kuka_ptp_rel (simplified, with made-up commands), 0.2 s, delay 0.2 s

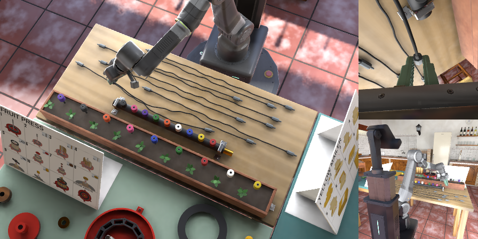R joints 26 28 76 -22 59 -76, 513 -366 100, 12 -42 -90, 84 -44 31, 14. Torso joints 216. Base. Camera 1107 189 1519, -34 -16 -92, -36 93 -3

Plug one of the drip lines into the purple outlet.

PTP_REL {A1 -0.44, A2 -1.26, A3 -0.49, A4 4.59, A5 0.11, A6 4.69}
GRIP(0.0)
